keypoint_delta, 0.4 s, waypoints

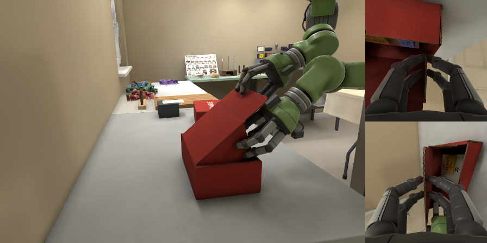R 164 125 694, -85 51 -11, 50 86 7, 6, tips 18 -13 145, 18 10 145, -18 10 145, -18 -10 145. L 132 229 551, -77 63 -11, 21 8 -97, 0, tips 18 6 146, 18 -6 146, -18 -7 146, -18 6 146. Base. Camera 346, -1 28 96, 100 4 0

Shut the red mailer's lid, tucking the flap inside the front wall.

R501500498503504500499496499t500506502i500505502m500495502r500495501 L500500500499500500499500500t500478487i500531479m500530481r500471482 B500500500
